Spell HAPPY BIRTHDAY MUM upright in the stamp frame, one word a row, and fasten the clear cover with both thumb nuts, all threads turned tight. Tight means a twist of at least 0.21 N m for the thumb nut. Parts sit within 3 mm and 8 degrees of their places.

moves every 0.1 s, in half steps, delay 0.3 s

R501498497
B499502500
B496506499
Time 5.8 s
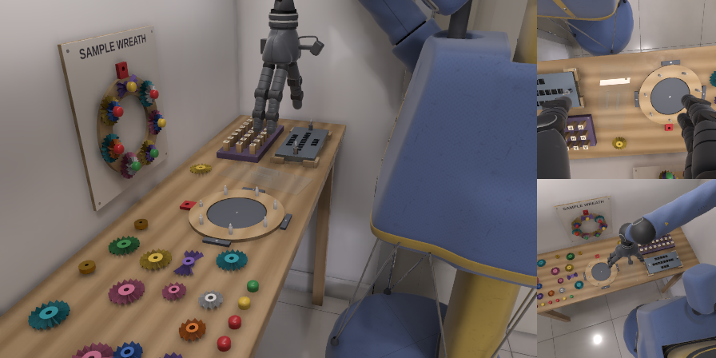C526 R508569476500600501457501410152t500408677i515590678m485590678e537463582

B493512498
B489518497
B486523496
B483529495
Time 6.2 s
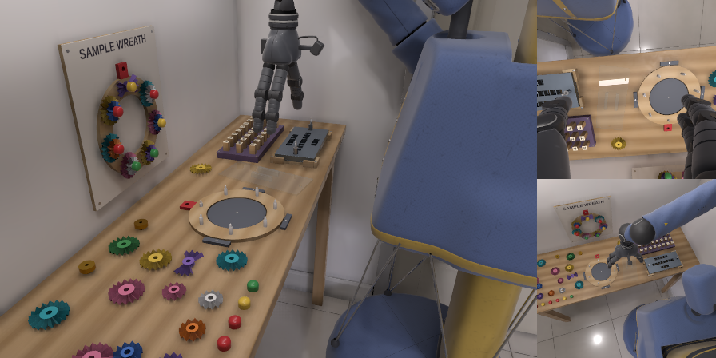C526 R508569474501600500457501410152t500408677i515590678m485590678e537463581

B479534494
B476539494
B473544493
B471548492
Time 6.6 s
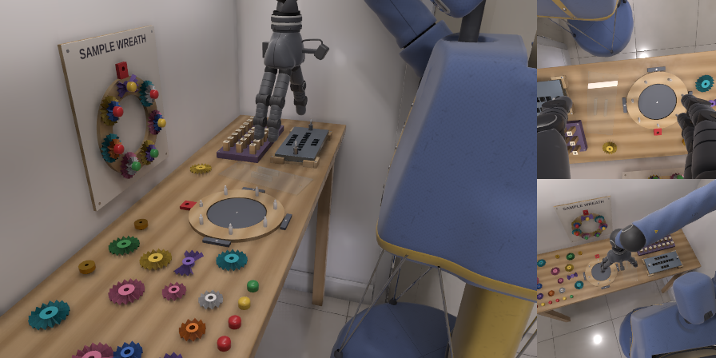C526 R509569462501600501455501411152t500408677i515590678m485590678e539463570

B469552491
B468554491
B466557491
B464559491
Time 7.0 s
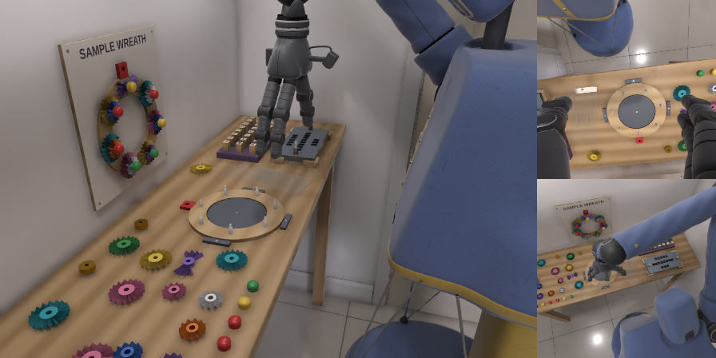C526 R511569441501600501453501412152t500408677i515590678m485590678e543463550

B464560490
B464561490
B464561490
B463561490
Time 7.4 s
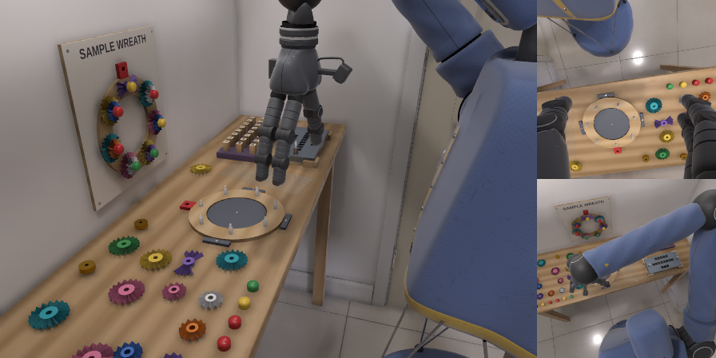C526 R512569414501600501451501413152t500408677i515590678m485590678e547463523

B464559490
B466557491
B467555491
B469552491
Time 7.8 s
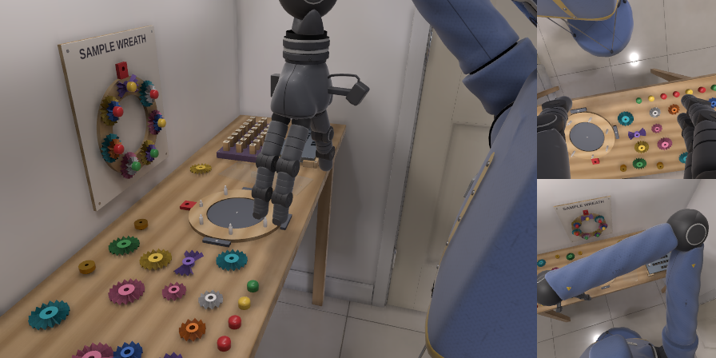C526 R512569386501600501448501415152t500408677i515590678m485590678e551464493

B471549492
B473545493
B476540494
B478536494
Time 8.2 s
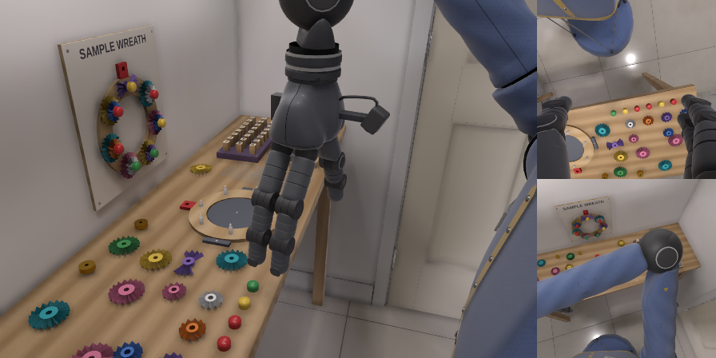C526 R512569361501600501446501416152t500408677i515590678m485590678e554464467

B481531494
B485525496
B488520497
B491514498
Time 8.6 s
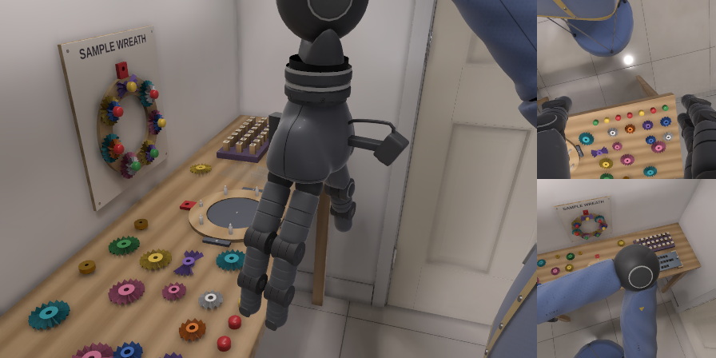C526 R511569343501600501444501417152t500408677i515590678m485590678e555464447

B495507499
hold
hold
hold
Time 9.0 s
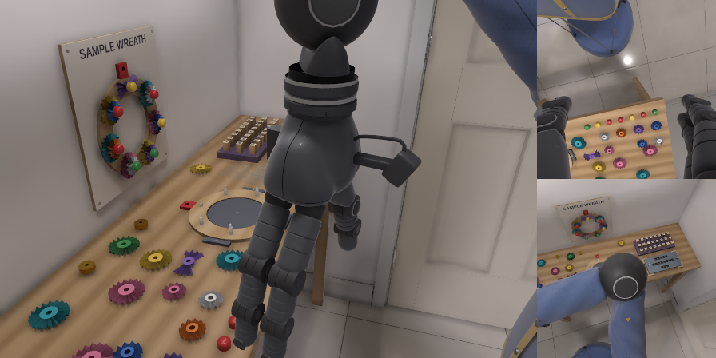C526 R511569335501600501443501418152t500408677i515590678m485590678e556464437

hold
hold
R501500497
Re494498502
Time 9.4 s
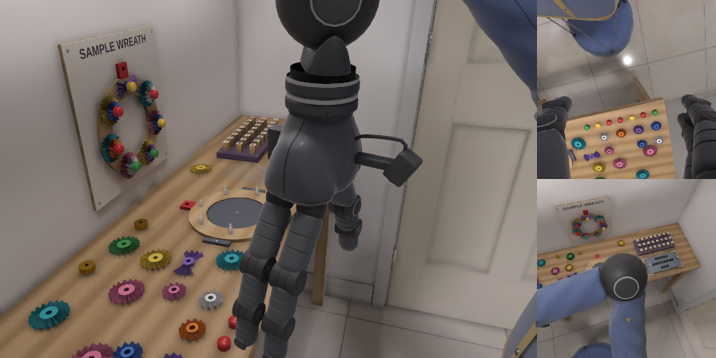C526 R511569335501600501443501418152t500408677i515590678m485590678e556464436

Re491494503
Re486492503
Re484490504
Re484488504
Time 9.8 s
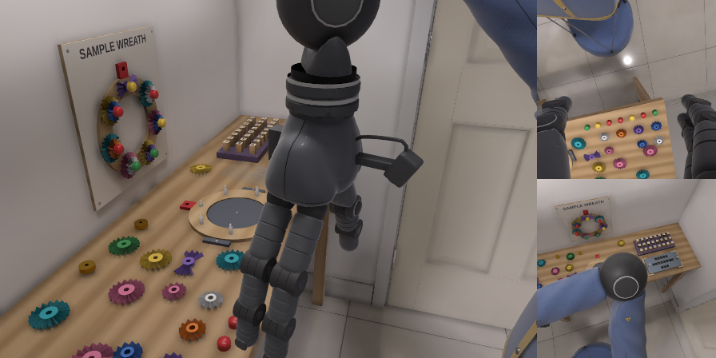C526 R511569335501600501443501418152t500408677i515590678m485590678e555463436

Re482486504
R499502498e480484503
Re478482504
Re478482504
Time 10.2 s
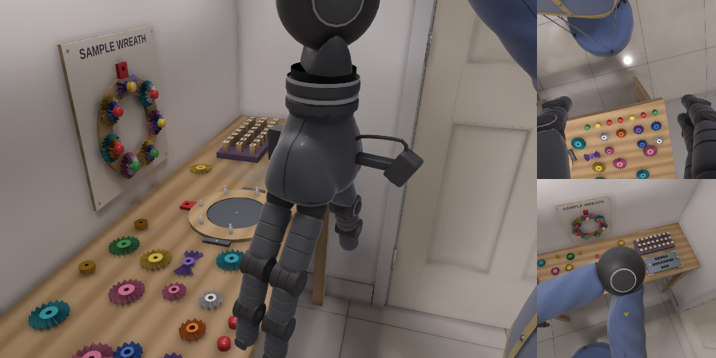C526 R511569335501600501443501418152t500408677i515590678m485590678e552460437

Re478482504
Re477484502
R500498496e477482502
Re477482502
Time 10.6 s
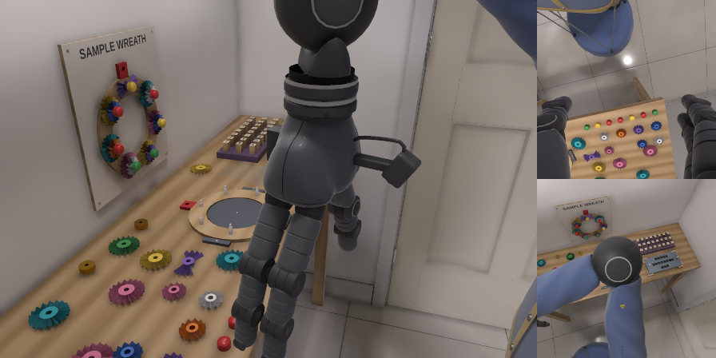C526 R511569335501600501443501418152t500408677i515590678m485590678e548456437

Re479484501
Re484486502
Re486488503
R501496497e488490502
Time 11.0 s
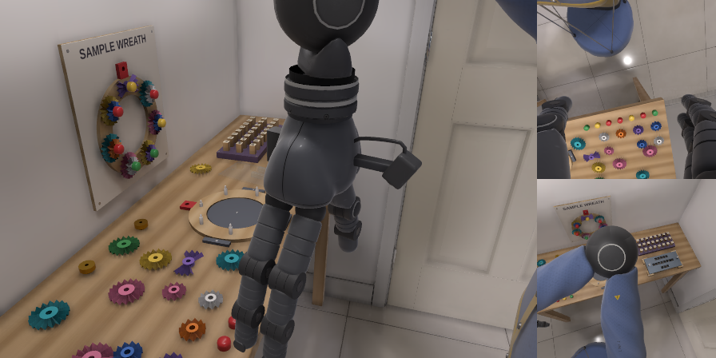C526 R511569335501600501443501418152t500408677i515590678m485590678e543452436

Re490492502
hold
Re496496501
hold
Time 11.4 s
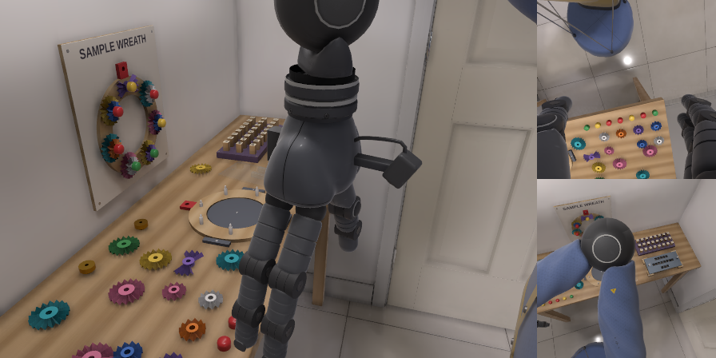C526 R511569335501600501443501418152t500408677i515590678m485590678e540449436

hold
hold
hold
R496500518500494500500t500506500i500494500m500494500
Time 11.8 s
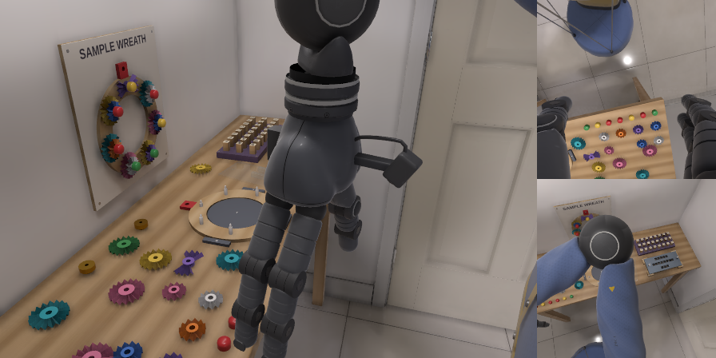C526 R511569335501600501443501418152t500408677i515590678m485590678e539447436

R493502543500488500500t500512500i500488500m500488500
R490504570500480500500t500511500i500489500m500489500
R486506588500474500500t500510499i500490499m500490499
R484508600500472500500t500507499i500489499m500490499e545504575
R482506601501472502500t500506500i500489500m500489500e548502572
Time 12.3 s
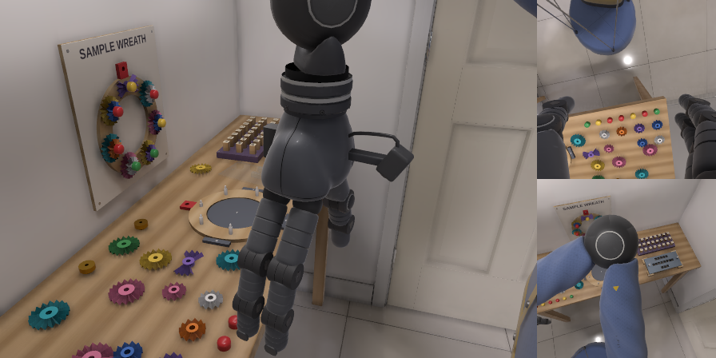C526 R510570340501600501447501415146t500414677i515584679m485584679e541448440

R484506600503472501500t500506500i500488500m500488500e547504568
R484508600503472501500t500507500i500487500m500487500e545506564
R481508599503472501500t500508500i500488500m500488500e546508562
R482506601502472499500t500508500i500488500m500488500e549508558
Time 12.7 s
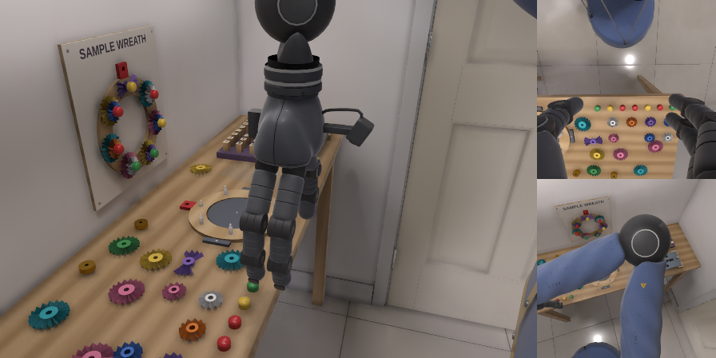C526 R506571361500600500466500406121t500426677i515569678m485570678e550449457

R484508600502472499500t500508500i500488500m500488500e547508553
R481506599503472501500t500509500i500488500m500488500e547508551
R481506599503472501500t500509500i500488500m500488500e545510547
R481508599503470501500t500510500i500488500m500488500e544510543
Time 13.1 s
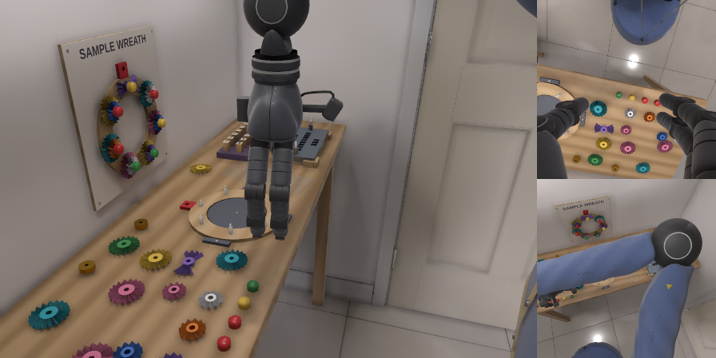C526 R502574384501600500488500401098t500434677i515555678m485555678e561451471

R483508598503470501500t500509500i500488500m500488500e541510540
R482506601503472501500t500511500i500488500m500488500e540510539
R483506598503472501500t500512500i500488500m500488500e538510535
R482506601503472501500t500512500i500488500m500488500e535510530
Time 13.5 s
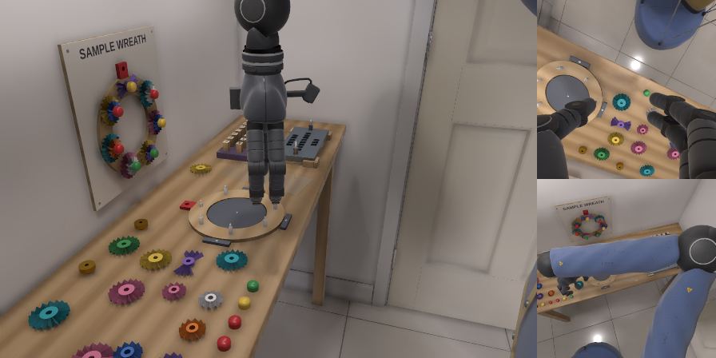C526 R498576407501600500511500401073t500445677i515541678m485541678e571453482

R483506598503472501500t500512500i500489500m500489500e531510527
R483506598503472501500t500512500i500495500m500495500e528510524
R482508601503470501500t500512500i500496500m500496500e525510521
R481508599503470501500t500512500e521510518
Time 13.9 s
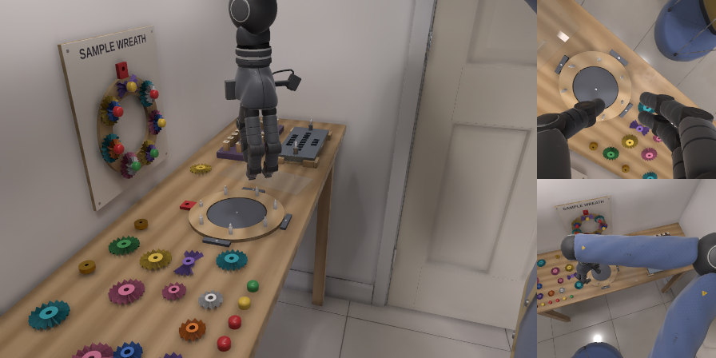C526 R493578430500600500533499406045t500459677i515527678m485527678e580455490

R481506599503472501500t500502499i500497499m500497499e519508516
R482504601503472501500t500509496i500491497m500490497e514508514
R481504599503472501500t500502500i500499500m500499500e510514515
R482506601503472501500t500510498i500495499m500495499e509536529
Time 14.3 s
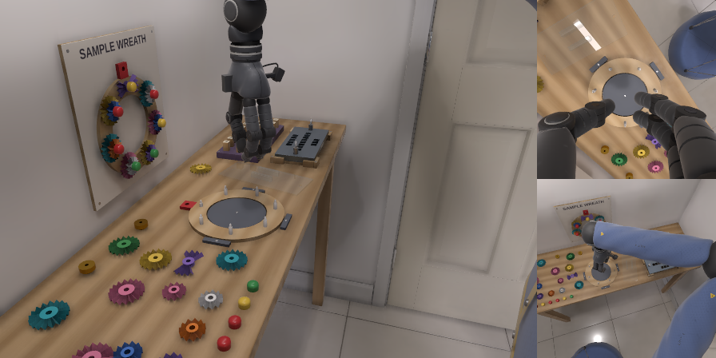C526 R489580453500600499554499416024t500473677i515520678m485520678e586457494

R484508600503472501500t500514496i500492497m500492497e504538528
R484508600503470501500t500498501i500502501m500502501e499522513
R480506597503470501500t500495503i500506502m500506502e495528515
R480506597503472501500e491542521
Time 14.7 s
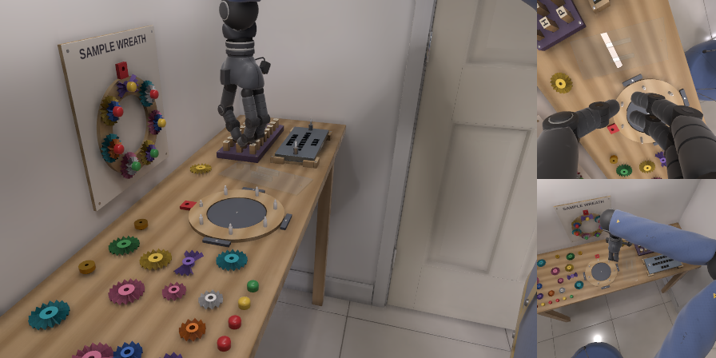C526 R485581476500600499571499429014t500479675i515516677m485516677e589461499

R482508601503472501500
R482508601503472501500
R483510592503472503500e479530508
R485518580503476503500e480544514
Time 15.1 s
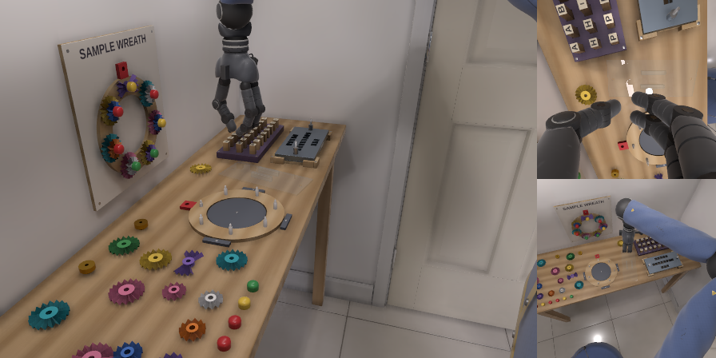C526 R480584499500600499585499447015t500480676i515517678m485517678e588467503

R491534557503484501500e477544513
R494544534503490501500
R496536512
R500522500503498501500
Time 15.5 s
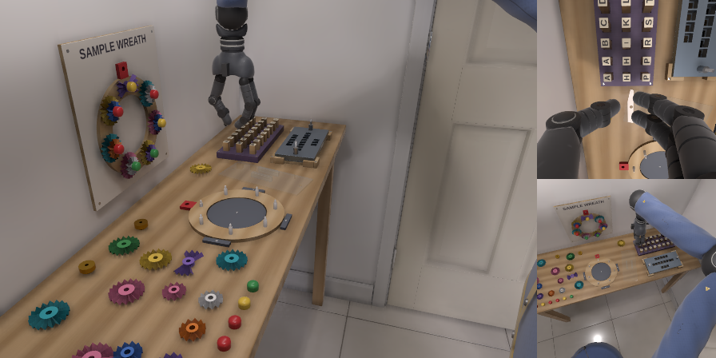C526 R477587520499600499594500466016t500479677i515519678m485519678e584473504

R500510496
hold
hold
R501496497
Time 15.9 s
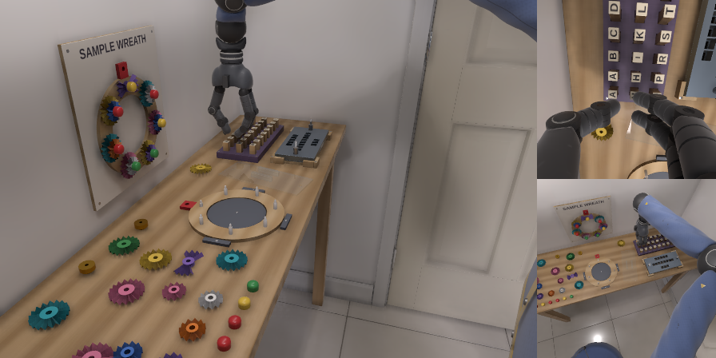C526 R476596525499600499596500471016t500479677i515519678m485519678e582479506

hold
hold
R500496496
R500494496
R500492496
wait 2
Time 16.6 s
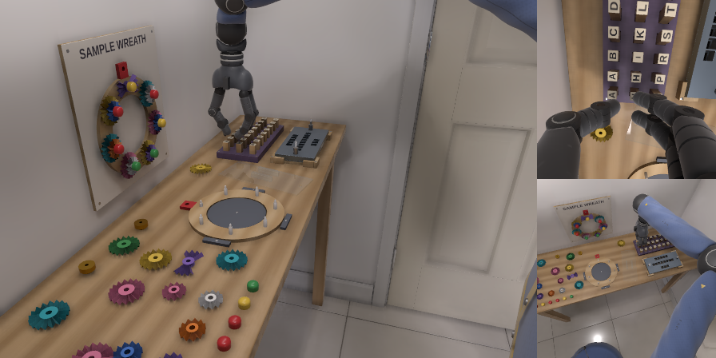C526 R476596525499600500596501471016t500479677i515519678m485519678e582479506

R503500497
R513506500501500497500
R520514503
R518520502501500497500
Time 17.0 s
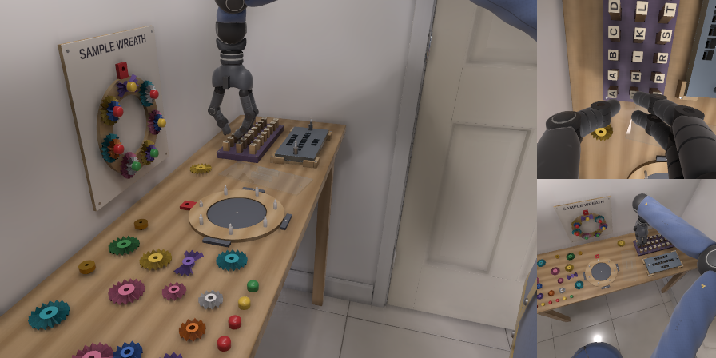C526 R476595525499600500596501471016t500479677i515519678m485519678e583479506

R511522500
R503518497
R501512497e495526508
R501510497e498532511
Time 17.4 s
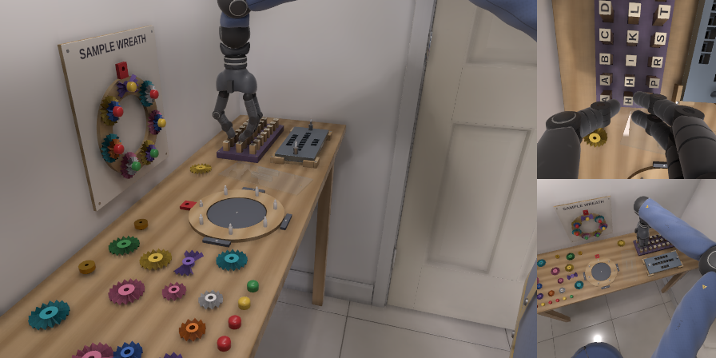C526 R479599526501600500596499471016t500479677i515519678m485519678e584480507

R501512497t500505500i500496500m500496500e495530510
R499506498i500495500m500495500e494520507
R499500498t500506500i500495500m500495500e494512502
Rt500501500i500495500m500499500
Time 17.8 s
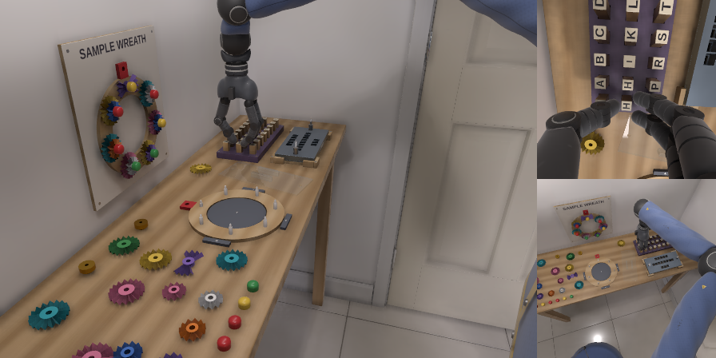C526 R479603526501600501596499471016t500479677i515519678m485519678e584484509

Rt500503498i500498499m500498499
Rt500506497i500497498m500496498
R499494498t500505498i500498499
R499478498i500498499m500497499
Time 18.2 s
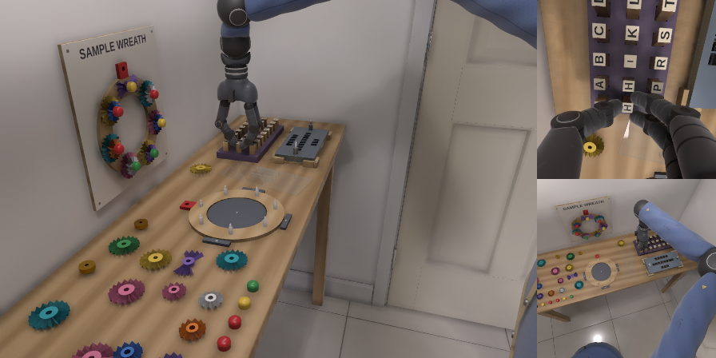C526 R479604526501600501596499471009t500483677i515515679m485516679e584486510

R501462497
R506450498
R513446500
R537462508497500503500
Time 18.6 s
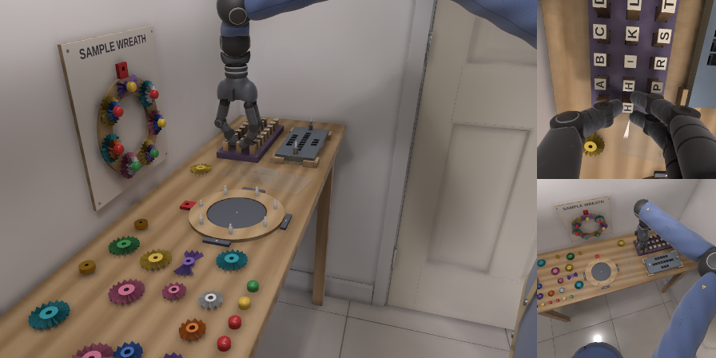C526 R479603526501600500596499471009t500484676i515515678m485515678e584485509

R562480513496500506500i500497499
R584492520495500508500m500496499
R591496522493500511500t500505498
R591496522493500509500e612516533
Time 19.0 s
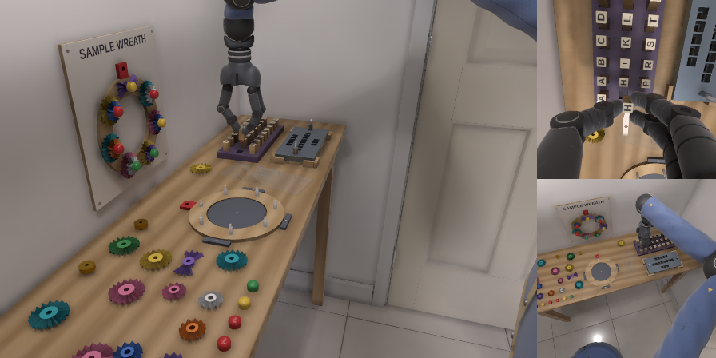C526 R483593527500600500596500470009t500484677i515515678m485515678e590481510

R586496519493500509500m500496498e603516526
R572498516494500507500t500505498i500496498
R561502514496500506500m500495498
R539508507
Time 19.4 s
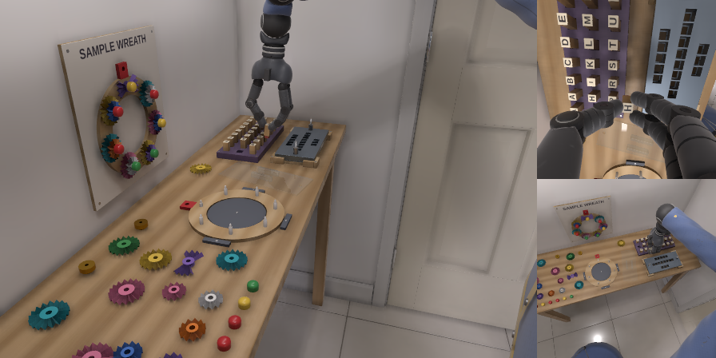C526 R502593532492600496595506470008t500484676i515515678m485515678e616483518

R522516502498500501500i500497499
R508518499
R502514499
R501506497
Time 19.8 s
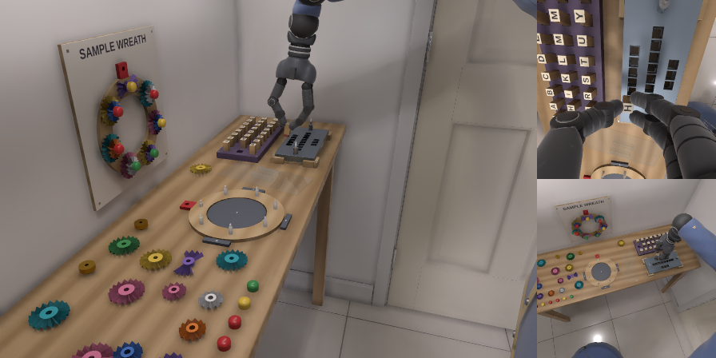C526 R515594535488599493595510470008t500484676i515514677m485515678e632486522

hold
hold
hold
hold
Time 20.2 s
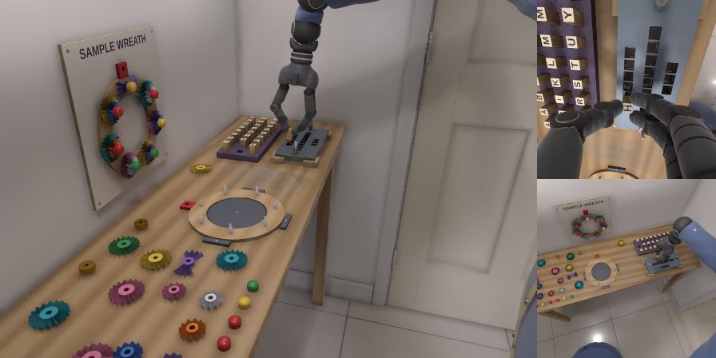C526 R516598536488599492595509470008t500484676i515514677m485515678e633488523

R499502498500496500500
R499506498497492499500
R500508500497492499500e487516505
R499508498e492524507
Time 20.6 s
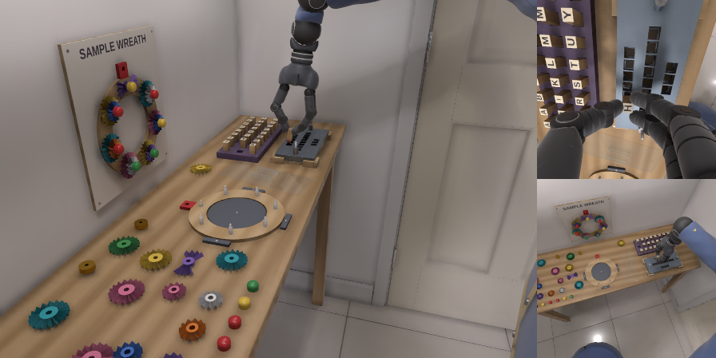C526 R516598536488599492595509471008t500484676i515514677m485515678e633488523

R499506496500498500500e494522507
R499504496e496518506
R500504496e495514504
R504502499
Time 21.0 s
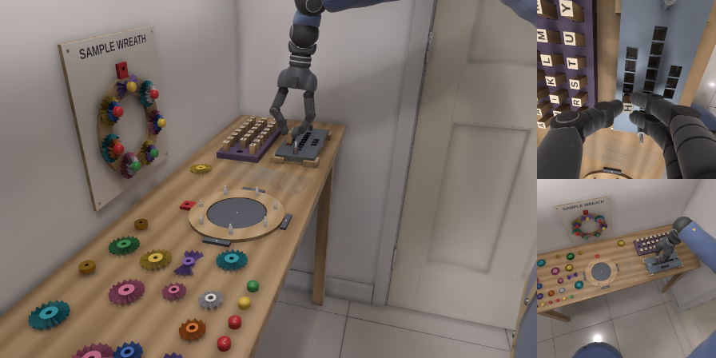C526 R516600536489599490596508475008t500484676i515514677m485515678e632491523

R504500500
R501498497504500494500
R495500493510500486500
R488502490514500480500
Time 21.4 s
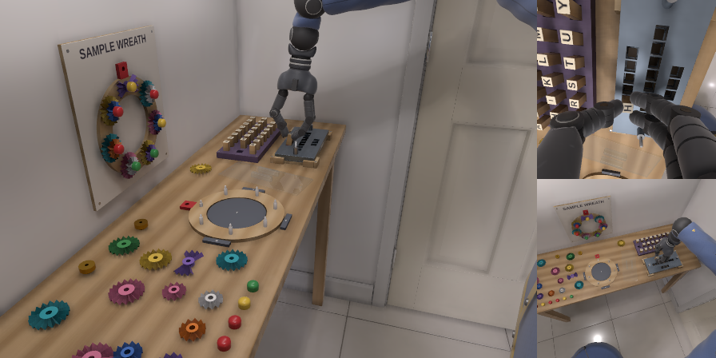C526 R516602536489599490597508475008t500484676i515514678m485515678e632493524

R488504490513500478500e413470479
R493500492509500484500t500502499i500499499m500498499e435472481
Rt500499500i500501500m500501500e471488491
Rt500498500i500502500m500502500
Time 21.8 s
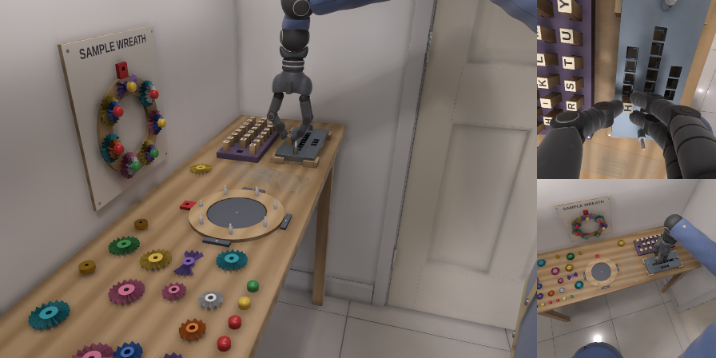C526 R515603535500600497597500476008t500484676i515514678m485515678e623490522

Rt500497500i500503500m500503500
hold
R499498496
Rt500499500i500501500
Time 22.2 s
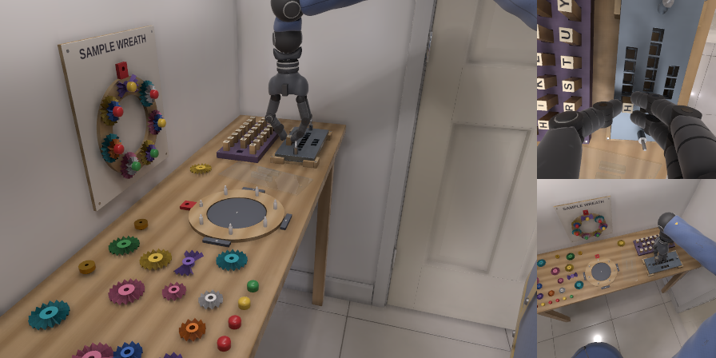C526 R515603535505600499597495475011t500482676i515516678m485517678e616485520

Ri500501500
Rt500499500
R501496497
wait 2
R499480496
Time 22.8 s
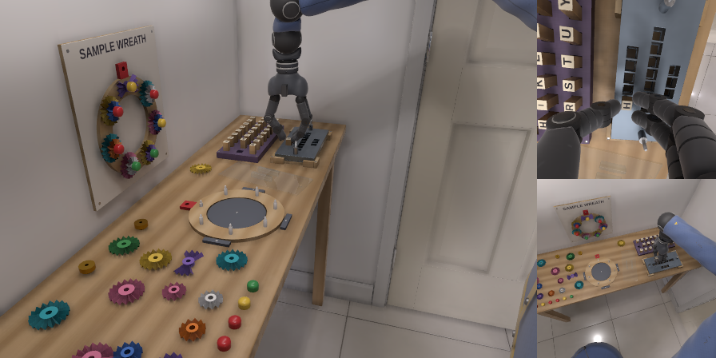C526 R514603535505600500597495475016t500480676i515518677m485519678e615485520

R492468496
R473470495
R450480493501502502500
R427490489503504501500
R412496486
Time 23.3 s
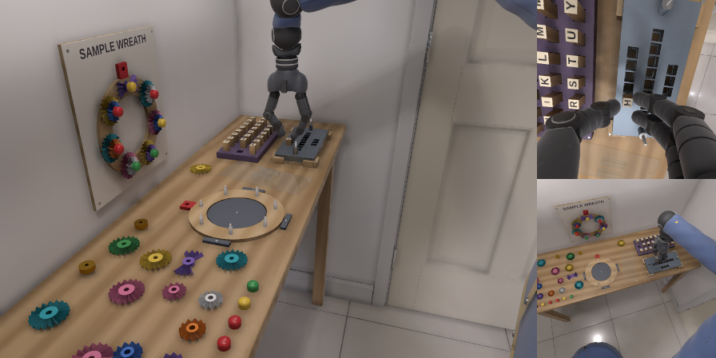C526 R514600535504600499597496476016t500480676i515518677m485519678e615484519

R405496484501502502500e409506474
R407496485501504504500e413508473
R410496487
R414498487501502504500
